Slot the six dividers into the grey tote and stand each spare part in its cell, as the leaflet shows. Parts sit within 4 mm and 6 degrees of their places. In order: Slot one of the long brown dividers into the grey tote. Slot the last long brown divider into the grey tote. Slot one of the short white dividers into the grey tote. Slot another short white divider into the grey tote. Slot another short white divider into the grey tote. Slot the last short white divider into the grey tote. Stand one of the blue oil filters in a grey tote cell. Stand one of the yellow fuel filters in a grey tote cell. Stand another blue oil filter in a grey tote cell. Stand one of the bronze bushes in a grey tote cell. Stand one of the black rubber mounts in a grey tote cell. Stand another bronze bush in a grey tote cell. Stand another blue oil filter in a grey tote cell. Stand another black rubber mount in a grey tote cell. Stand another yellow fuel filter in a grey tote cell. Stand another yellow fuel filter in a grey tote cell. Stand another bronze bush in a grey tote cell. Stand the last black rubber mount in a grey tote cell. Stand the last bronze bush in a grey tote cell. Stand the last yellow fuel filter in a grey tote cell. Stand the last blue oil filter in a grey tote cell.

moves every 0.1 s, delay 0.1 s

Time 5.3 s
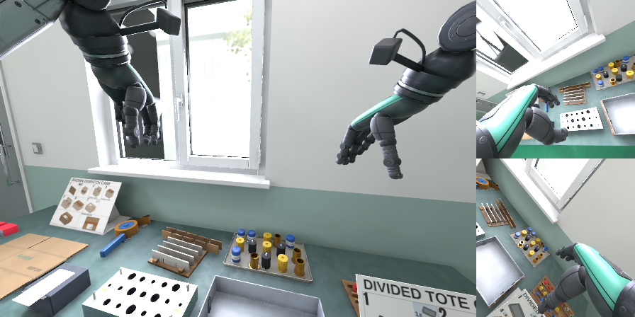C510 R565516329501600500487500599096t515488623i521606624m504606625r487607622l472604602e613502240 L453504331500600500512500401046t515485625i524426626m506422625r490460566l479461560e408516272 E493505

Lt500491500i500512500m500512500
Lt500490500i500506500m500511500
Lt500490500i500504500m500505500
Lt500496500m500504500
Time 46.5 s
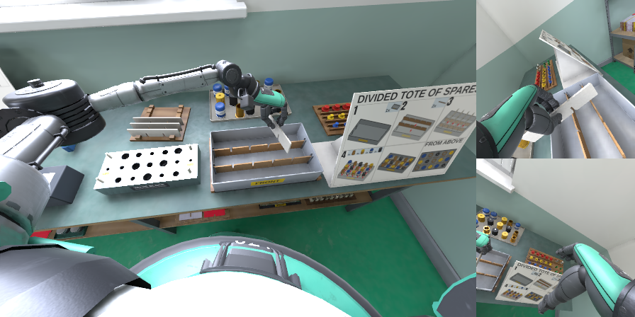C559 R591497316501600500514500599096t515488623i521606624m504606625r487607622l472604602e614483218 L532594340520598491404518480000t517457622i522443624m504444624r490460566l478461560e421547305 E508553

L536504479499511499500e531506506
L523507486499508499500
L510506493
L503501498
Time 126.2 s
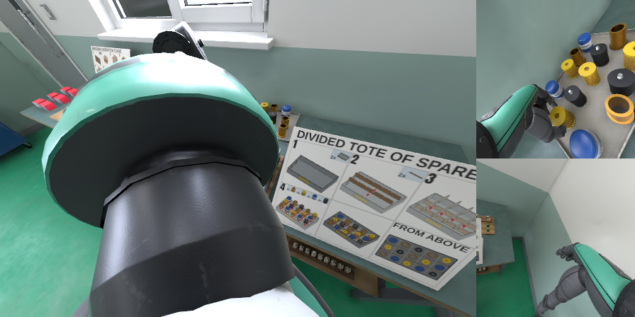C550 R617500189501600499594500534096t515488623i521606624m504606625r487607622l472604602e541486124 L488616439500600500422500437023t515480625i515427626m506457574r490460566l479461560e466527353 E571548

Lt501496499i501504499
Lt501492498i501508498m500500498r500500498l500499498
Lt501488497i502512497m500500497r500500497l501500497
L500496500m500500497l501500497
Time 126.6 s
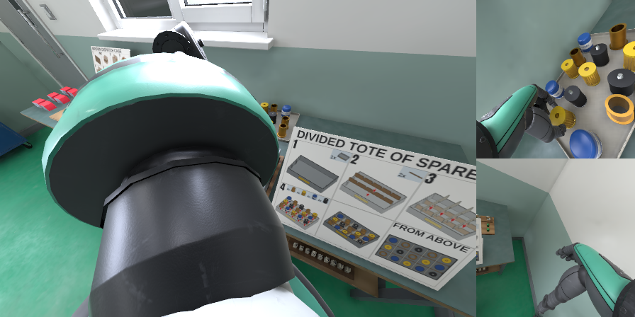C550 R617500189501600499594500534096t515488623i521606624m504606625r487607622l472604602e541486124 L488616439500600500422500437021t515479625i515428625m506457573r490460565l479461559e466527353 E571548

L500485500t501488498m500500497r500500497l501500497
L499472499500501500500m500500497r500500497
L497461497500503500500i501512498m500500497l500500498
L491459493499506500500m500500497r500500497l500500498
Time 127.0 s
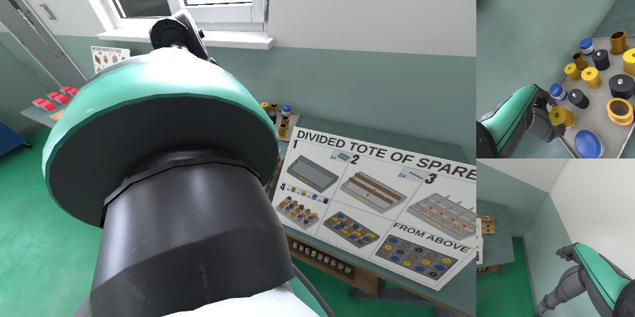C550 R617500189501600499594500534096t515488623i521606624m504606625r487607622l472604602e541486123 L488609439500600500422500438021t515478625i516428625m506457569r491460561l479461555e467522353 E571548

L483465487499512500500
L476477481499517500500m500500497r500500497l500499498
L472489476500519500500
L469496472499519500500
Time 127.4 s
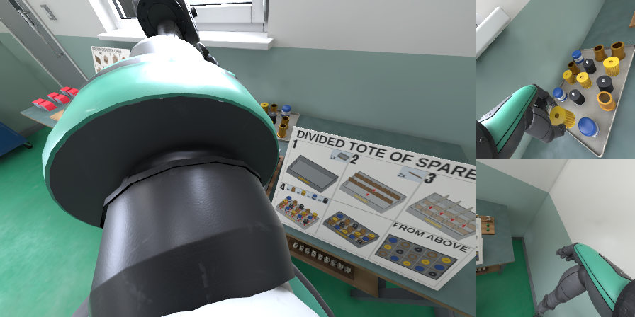C550 R617500189501600499594500534096t515488623i521606624m504606625r487607622l472604602e541486124 L481597433500600500412500453021t515478625i516429625m506457565r491460558l479460553e466512351 E571548

L466499467499519500500m500499498r499499499l500499499
L466498463499519500500
L467498458499517500500
L468499454499514500500m500499499r500498499l500499499e495479490
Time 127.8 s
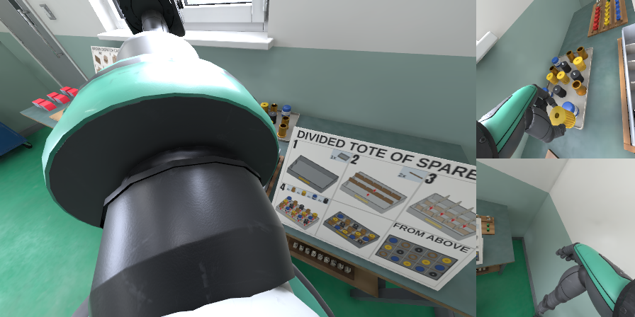C550 R617500189501600499594500534096t515488623i521606624m504606625r487607622l472604602e541486124 L470596422501600501403501474021t515478625i516429625m506456563r490460557l479459552e461507348 E571548

L471499451499511500500
L474499449499507501500
L479499447
L483498446499499500500
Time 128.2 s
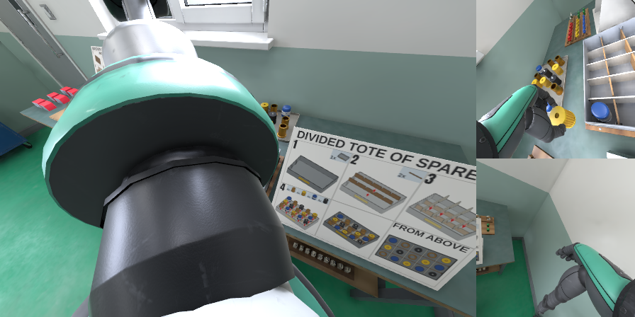C550 R617500189501600499594500534096t515488623i521606624m504606625r487607622l472604602e541486124 L457595400500600501401500489021t515478625i516429625m506455562r490458556l478458551e458497343 E571548

L487498445499495500500
L490499444498492500500
L493502445498489500500
L495507453499488500500
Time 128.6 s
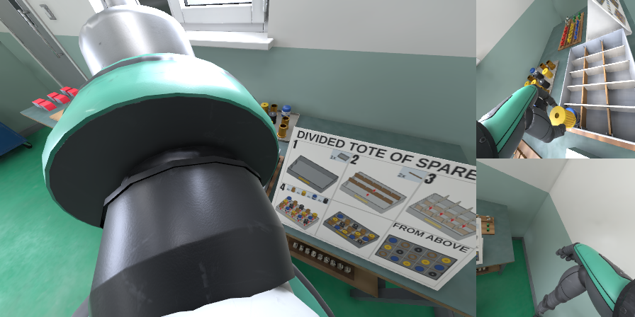C550 R617500189501600499594500534096t515488623i521606624m504606625r487607622l472604602e541486124 L452595378500600500402501481021t515478625i516429625m506455562r490458556l478458551e456485333 E571548

L498514470499490500500
L499517486499493500500
L500511496
hold
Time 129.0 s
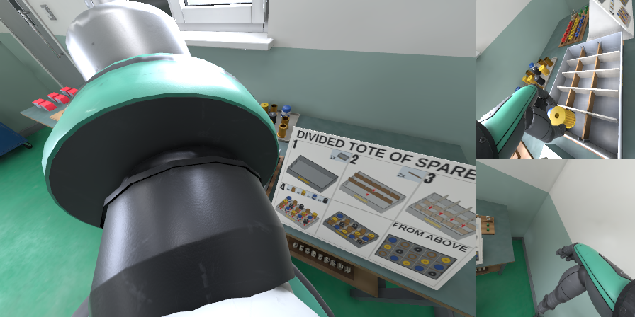C550 R617500189501600499594500534096t515488623i521606624m504606625r487607622l472604602e541486124 L451600367501600500405501468021t515478625i516429625m506455562r490458556l478458551e454481328 E571548

hold
Lt502488498r500499499
L500503500
L499512500
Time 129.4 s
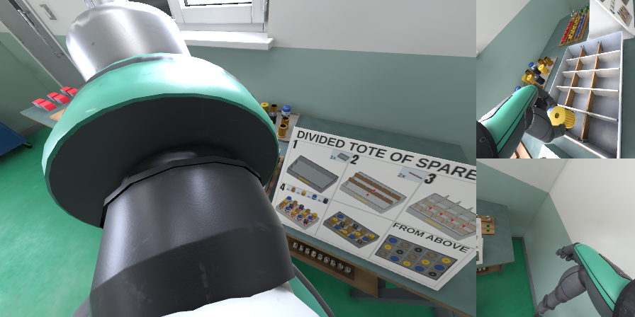C550 R617500189501600499594500534096t515488623i521606624m504606625r487607622l472604602e541486124 L451600367500600500405500468022t515478625i516429625m506455562r490457556l478458551e453482328 E571548

L499521501
L499527501500499501500
L499528500
L500522499
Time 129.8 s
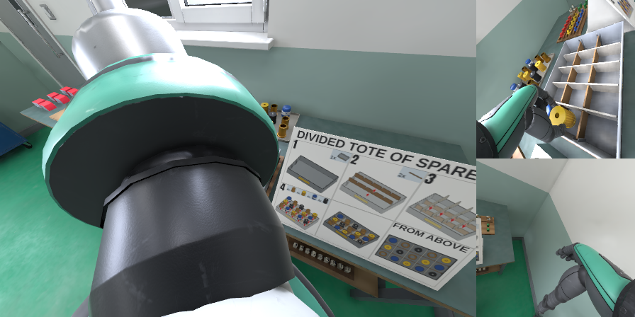C550 R617500189501600499594500534096t515488623i521606624m504606625r487607622l472604602e541486123 L451609367500600499406500467022t516478625i516429625m506455562r490457556l478458551e451487331 E571548

L500515500
L500510500
L500507500
hold
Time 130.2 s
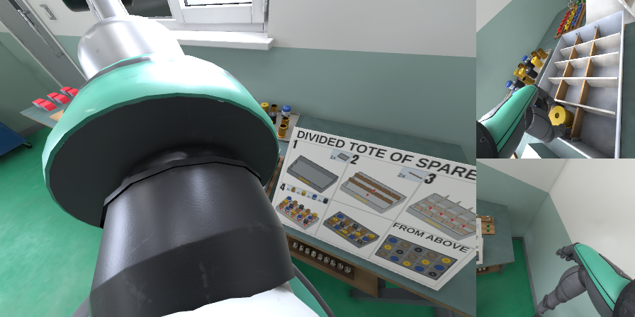C550 R617500189501600499594500534096t515488623i521606624m504606625r487607622l472604602e541486124 L450616367500600500406499467022t516478625i516429625m506455562r490457556l478458551e448492334 E571548

L500501500
hold
hold
Lt501493499i500507499
Lt500499500i500501500
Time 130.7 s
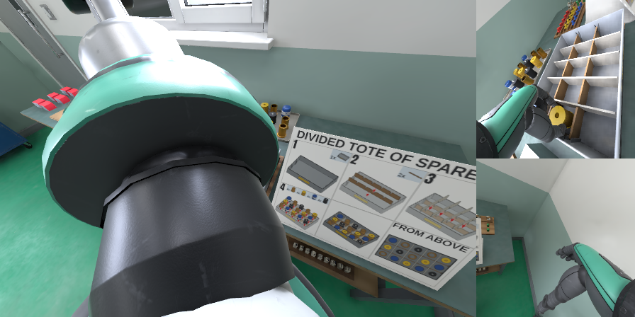C550 R617500189501600499594500534096t515488623i521606624m504606625r487607622l472604602e541486124 L451616367499600500406499467021t516478625i516429625m506455562r490457556l478458551e448493335 E571548

Lt500501500i500499500
Lt500502500i500499500
Lt500502500i500498500
Lt500503500i500498500
Lt500504500i500496500
Lt500503500i500498500m500501504r500501504l500501503
Lt500501500m500502507
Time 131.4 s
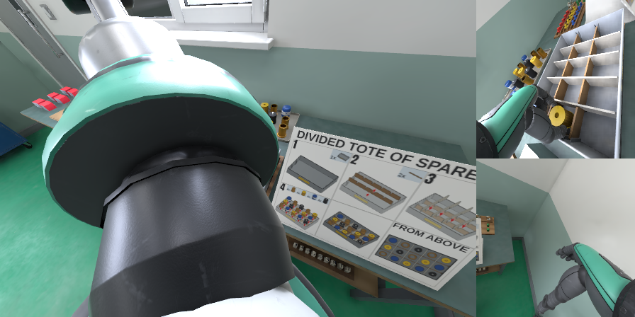C550 R617500189501600499594500534096t515488623i521606624m504606625r487607622l472604602e541486124 L451616367499600500406499467028t515482625i515425626m506455562r490457556l478458551e448493335 E571548

Lm500502507r500501503
L500495500m500500505r500500502l500500502
L500485500r500500502
L502472503500501500500m500500502r500500503
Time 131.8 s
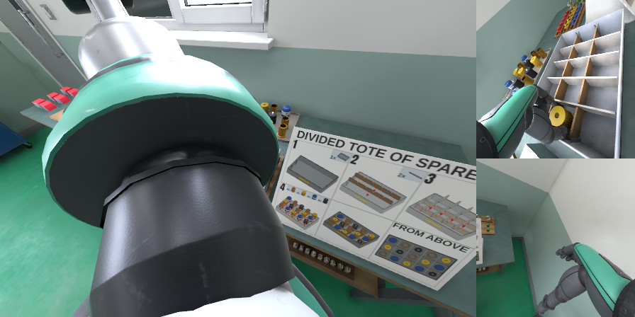C550 R617500189501600499594500534096t515488623i521606624m504606625r487607622l472604602e541486124 L451616367499600500406499467028t515483625i515424626m506457570r490458560l478459554e448492334 E571548

L506461511500502500500m500500502l500500502
L512461522500504500500m500500502r500500502l501502504
L519473536500506499500m500500502r500500502
L524487546500507499500l501501503
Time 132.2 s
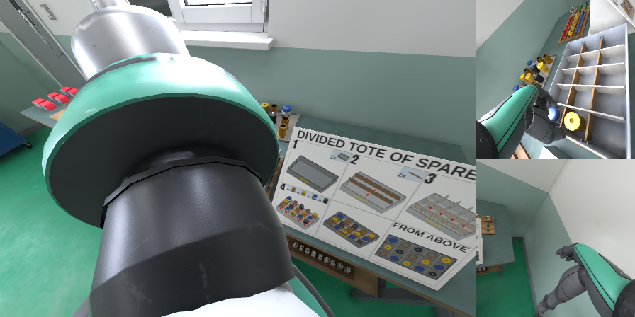C550 R617500189501600499594500534096t515488623i521606624m504606625r487607622l472604602e541486124 L453602372499600500405499470028t515484625i515424626m506457572r490458563l478460557e454484331 E571548

L526496551500507500500m500500501r500500502
L527498551500507500500r500501501
L527497551500507500500
L527497550500508500500r500501501
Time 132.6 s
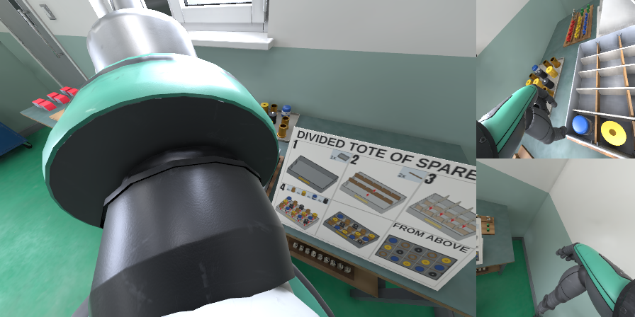C550 R617500189501600499594500534096t515488623i521606624m504606625r487607622l472604602e541486123 L463599391500600500402499480028t515484625i515424626m506457574r490459565l479461560e459489337 E571548

L527497550501508500500
L527499550501507499500
L527501550501507499500
L523506543501506500500
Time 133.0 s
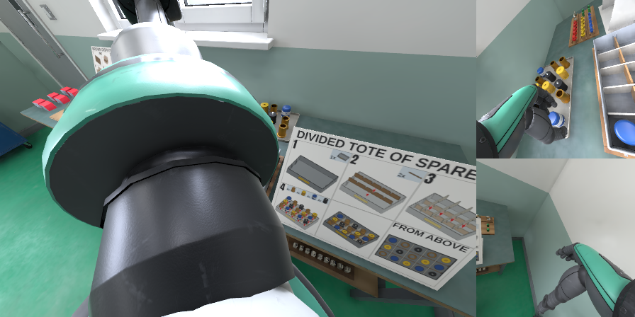C550 R617500189501600499594500534096t515488623i521606624m504606625r487607622l472604602e541486124 L474598412500600499400500491028t515484625i515424626m506457574r490460566l479461560e463502347 E571548

L514514528501504500500
L506516513501503500500
L502511504
hold
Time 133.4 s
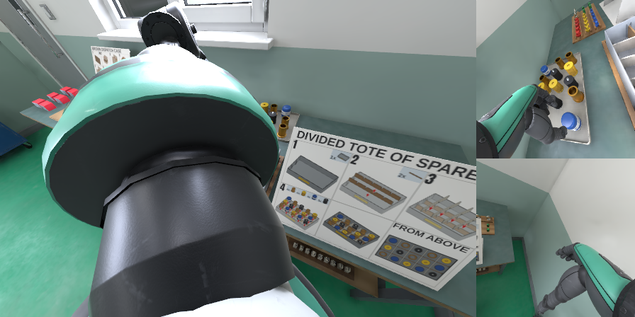C550 R617500189501600499594500534096t515488623i521606624m504606625r487607622l472604602e541486123 L480602424500600499400500497028t515484625i515424626m506457574r490460566l479461560e464520352 E571548

hold
hold
L500509501t500503500i500496500
L500519502501500499500t500505500i500494500
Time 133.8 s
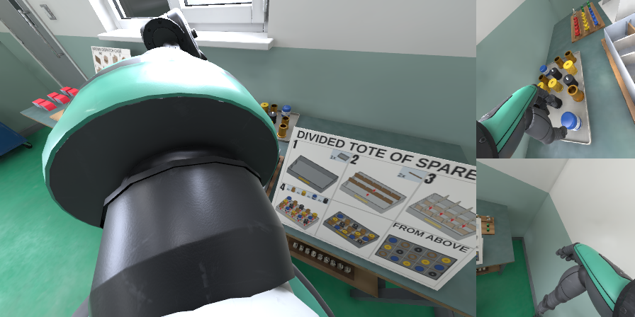C550 R617500189501600499594500534096t515488623i521606624m504606625r487607622l472604602e541486124 L480603424500600500400500498028t515484625i515424626m506457574r490460566l479461560e463521352 E571548

L501525501
L501524502
L501522501
L500519501
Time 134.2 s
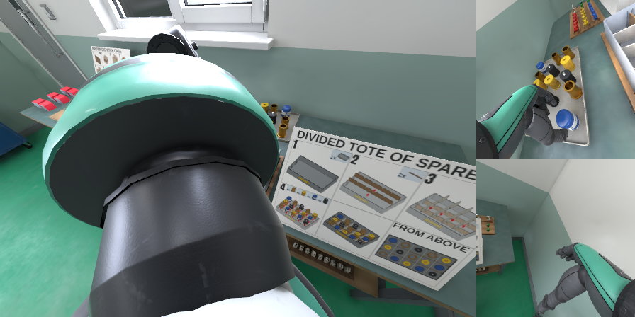C550 R617500189501600499594500534096t515488623i521606624m504606625r487607622l472604602e541486123 L481612425501600500400501498036t515488625i515418626m506457574r490460566l479461560e462529353 E571548

L500511501
hold
L500500500
hold
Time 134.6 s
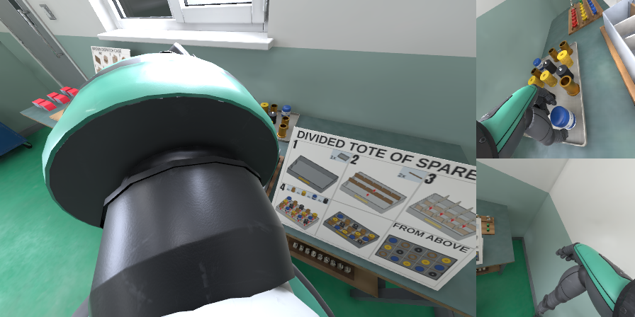C550 R617500189501600499594500534096t515488623i521606624m504606625r487607622l472604602e541486124 L481617425501600500400501498036t515488625i515418626m506457574r490460566l479461560e461536352 E571548

hold
Lt500496500i500502500
Lt500494500i500504500
Li500504500
Lt500495500i500505500
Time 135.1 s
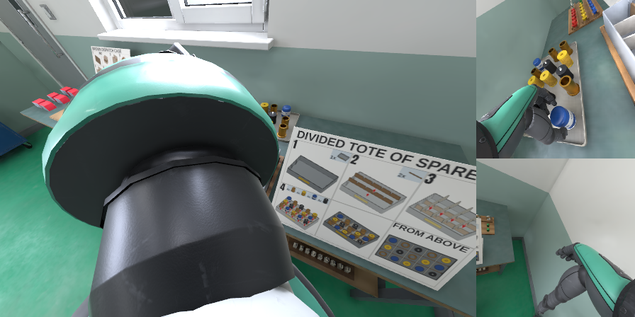C550 R617500189501600499594500534096t515488623i521606624m504606625r487607622l472604602e541486124 L481617425501600501400501498031t515484625i515420626m506457574r490460566l479461560e461536352 E571548

Lt500496500i500505500
Lt500496500i500506500
Lt500495500i500506500
Lt500499499i500502499
Lt500495499i500506499r500500499l500500499
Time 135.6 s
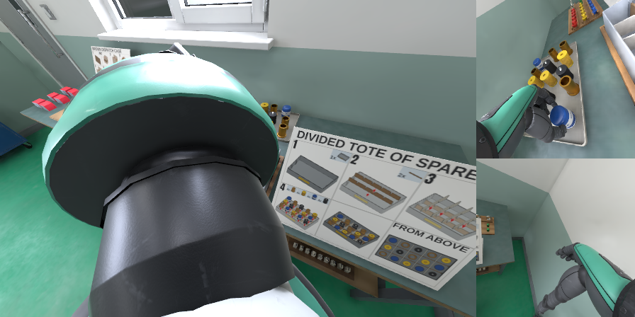C550 R617500189501600499594500534096t515488623i521606624m504606625r487607622l472604602e541486124 L481617425501600501400501498025t515481625i515425626m506457574r490460566l479461560e461536352 E571548

Lt500490498i501510498m500500497r500500497l500500497
L500497500t500488498i501512498
L500487500t501488498m500500497r500500497
L500475499t501487498i501512498m500500497r500500497l501499498
L499461495500502500500m500500497l501499498
L495453488500505501500m500500497r499500497l501499498
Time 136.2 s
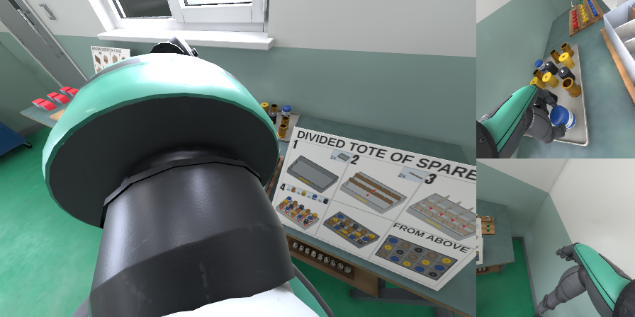C550 R617500189501600499594500534096t515488623i521606624m504606625r487607622l472604602e541486123 L481613425501600501400501498023t515480624i515427625m506457570r491460562l479460556e462530352 E571548

L487459474500510501500t501488498m500500497r499500497l500500498
L479473460499514500500
L475488450499516500500m500500497r500499497l500500498
L475495447499518500500
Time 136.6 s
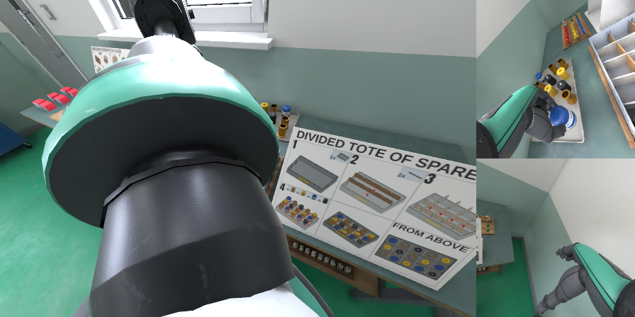C550 R617500189501600499594500534096t515488623i521606624m504606625r487607622l472604602e541486124 L476597416500600501401500510022t515479625i515427625m506456566r490460559l479460554e464509350 E571548

L477498446499519500500e502471487
L480498445498520500500m500499498r500499499l500499499
L483498444498520501500
L485498443499521501500
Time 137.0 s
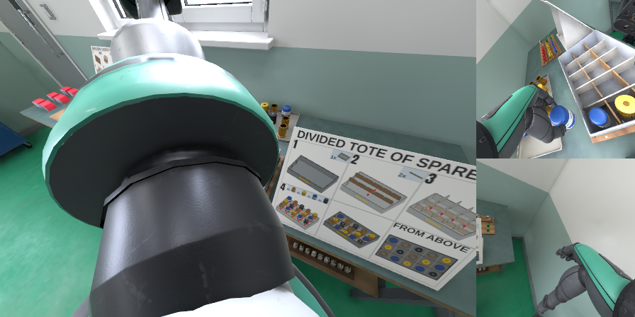C550 R617500189501600499594500534096t515488623i521606624m504606625r487607622l472604602e541486124 L468596397500600502405500531022t515479625i515427625m506456564r490459557l479459552e464496344 E571548

L486499443499521500500r500498499l500499499
L488499443498520500500
L491499443498520500500
L493499442499520501500
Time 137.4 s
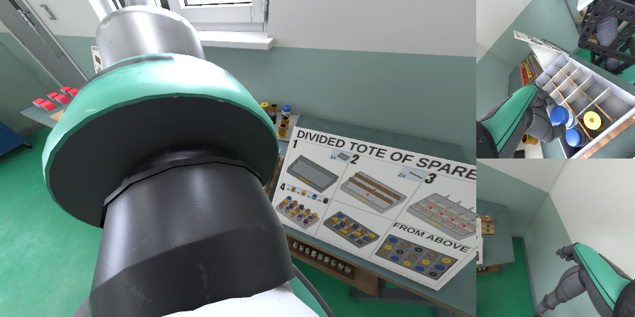C550 R617500189501600499594500534096t515488623i521606624m504606625r487607622l472604602e541486124 L462595374500600502417499556023t515479625i515427625m506455563r490457556l478458551e465485337 E571548

L495501443499519501500
L496503446499518501500
L498511462498514500500
L499517480498510500500
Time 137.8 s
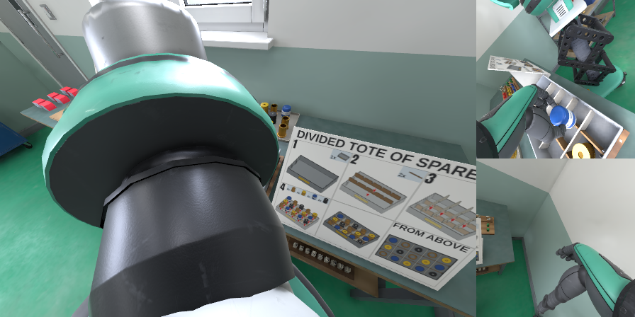C550 R617500189501600499594500534096t515488623i521606624m504606625r487607622l472604602e541486124 L459595349500600501436499577023t515479625i515427625m506455563r490457556l478458551e467477330 E571548

L499514494499506500500
hold
hold
hold
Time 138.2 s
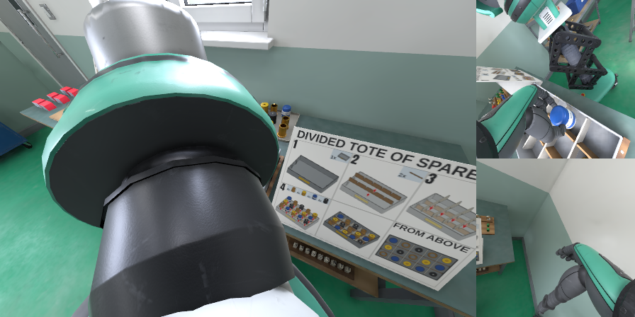C550 R617500189501600499594500534096t515488623i521606624m504606625r487607622l472604602e541486123 L458600343500600500444500583023t515479625i515427625m506455563r490457556l478458551e467479331 E571548

L501509499
L501519501
L501527502
L500528502
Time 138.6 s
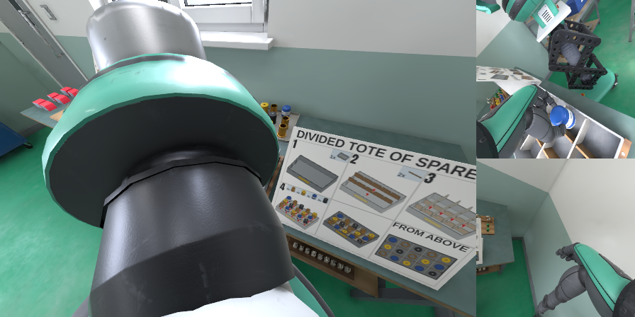C550 R617500189501600499594500534096t515488623i521606624m504606625r487607622l472604602e541486124 L459604343500600500444500583023t515479625i515427625m506455563r490457556l478458551e466481334 E571548

L500523500
L500516500
L500510499500500500500
L500508500
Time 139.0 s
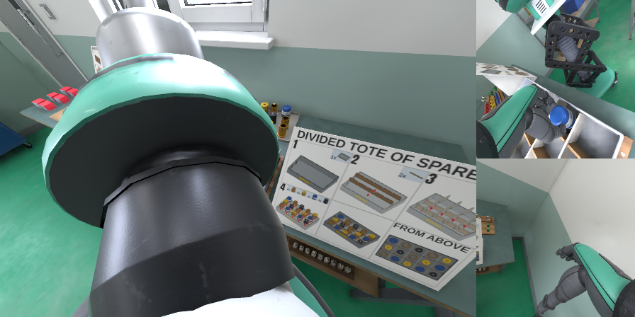C550 R617500189501600499594500534096t515488623i521606624m504606625r487607622l472604602e541486123 L459613343500600500444500583023t515479625i515427625m506455563r490457556l478458551e463488339 E571548

L500504500
hold
L500500500
hold
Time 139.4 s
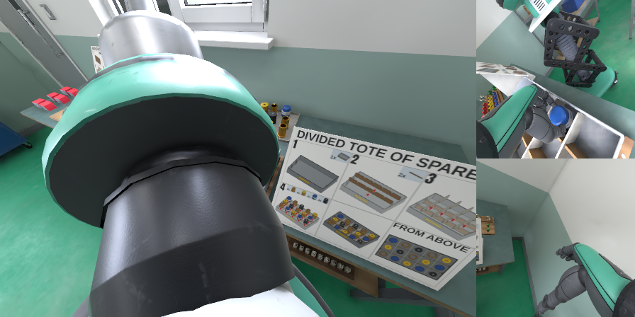C550 R617500189501600499594500534096t515488623i521606624m504606625r487607622l472604602e541486123 L459616343500600500444500583023t515479625i515427625m506455563r490457556l478458551e463490340 E571548

Lt500491498i501509498
Lt500497500i501503500
Lt500501500i500499500
Lt500501500i500499500
Lt500502500i500498500
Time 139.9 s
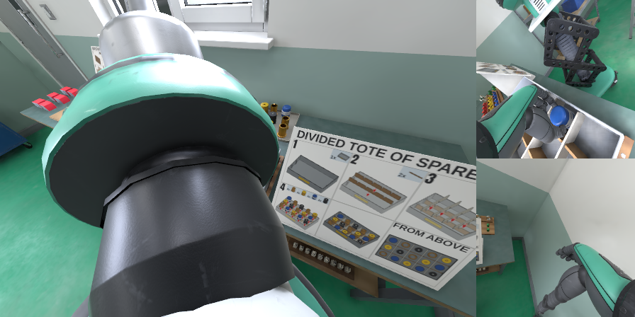C550 R617500189501600499594500534096t515488623i521606624m504606625r487607622l472604602e541486124 L459616344500600500444500583025t515481625i515426626m506455563r490457556l478458551e463490340 E571548

Lt500502500i500498500
Lt500504500i500496500
Li500497500m500501503r500501502l500501501
Lt500502500m500501506r500504504l501502505
Lm500500507r500501505l500501503
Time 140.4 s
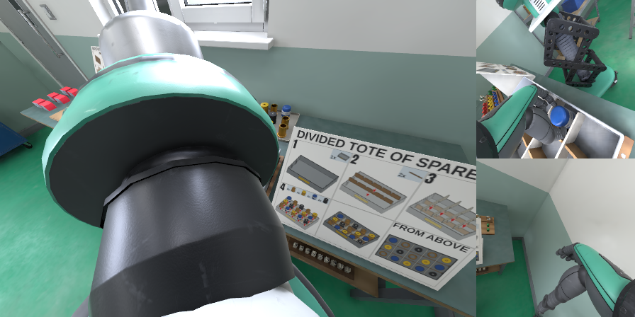C550 R617500189501600499594500534096t515488623i521606624m504606625r487607622l472604602e541486124 L459616344500600500444500583030t515484625i515422626m506456563r490457556l478458551e463490340 E571548

L500498500m500500506r500501503l501502505
L500488500t500499500i500501500m500500505r499499504l500500503
L501476500500499500500m500500504
L504466505500495500500r500499503l500500502
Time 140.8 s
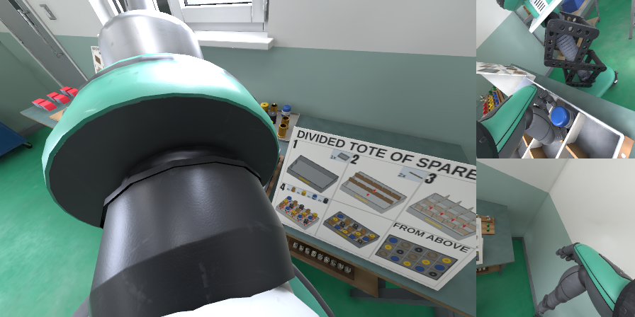C550 R617500189501600499594500534096t515488623i521606624m504606625r487607622l472604602e541486124 L459614343500600500444500583031t515485625i515422626m506456572r490459561l478460556e463489339 E571548

L507463511500491500500r500500502
L511470520500486500500e509485489
L515482526500482500500r500501501l501500501
L517492530500481500500r500501501
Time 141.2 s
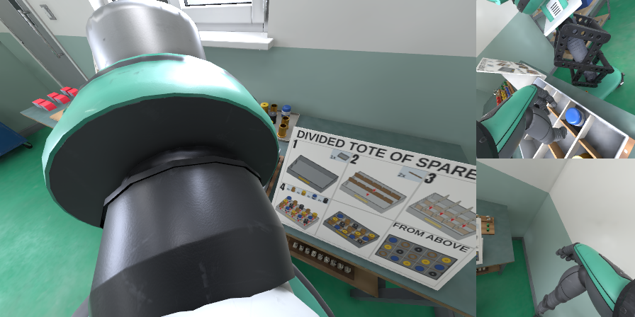C550 R617500189501600499594500534096t515488623i521606624m504606625r487607622l472604602e541486124 L461602347500600500437500578030t515484625i515422626m506456574r490458564l478460558e466480333 E571548

L518497531500481500500l501501501
L517499530500481500500r500501501
L517499529500480499500
L517498529501480499500
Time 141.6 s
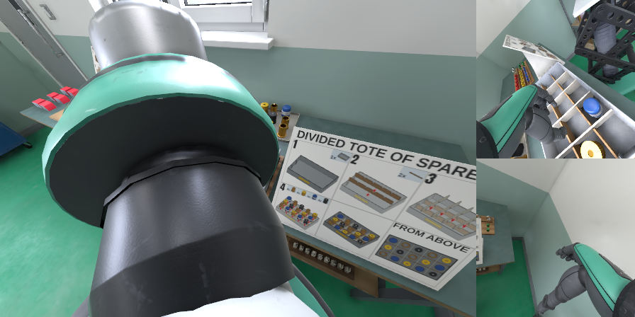C550 R617500189501600499594500534096t515488623i521606624m504606625r487607622l472604602e541486124 L467598359499600500419499558030t515484625i515422626m506456574r490459565l479461559e467481334 E571548

L517498528501480500500
L517499528501481500500
L516500528501481500500
L516499528501481500500
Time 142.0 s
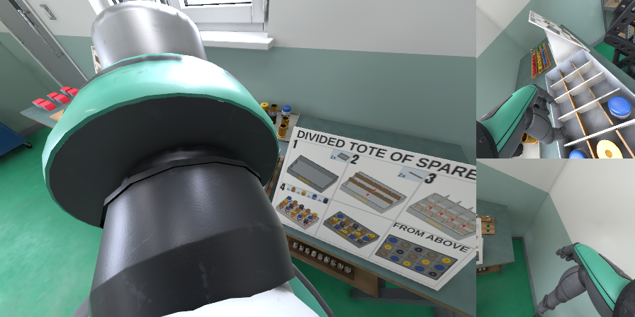C550 R617500189501600499594500534096t515488623i521606624m504606625r487607622l472604602e541486124 L475598372499600500405500530030t515484625i515422626m506456574r490460566l479461560e467483336 E571548

L516498528501480500500
L516498528501480500500
L516499528501481500500
L517499527501481500500
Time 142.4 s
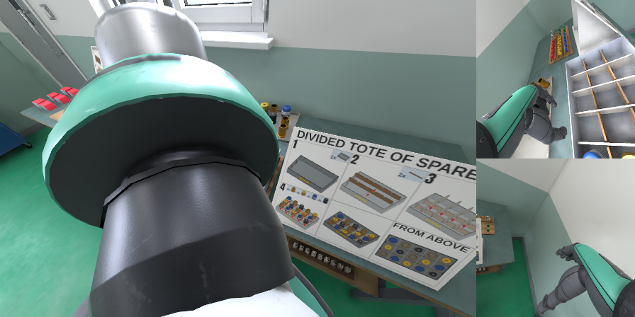C550 R617500189501600499594500534096t515488623i521606624m504606625r487607622l472604602e541486124 L482597383499600500400499503030t515484625i515422626m506456574r490460566l479461560e468484337 E571548

L517499528501481500500
L517499528501481499500
L517499529501481499500
L517499530501480500500
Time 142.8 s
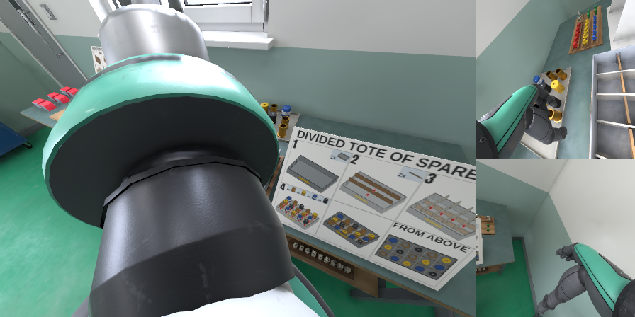C550 R617500189501600499594500534096t515488623i521606624m504606625r487607622l472604602e541486124 L489597395500600500403500476030t515484625i515422626m506456574r490460566l479461560e469486339 E571548

L517500530501480501500
L517506528501481500500
L515512525501482500500
L509516517500485500500
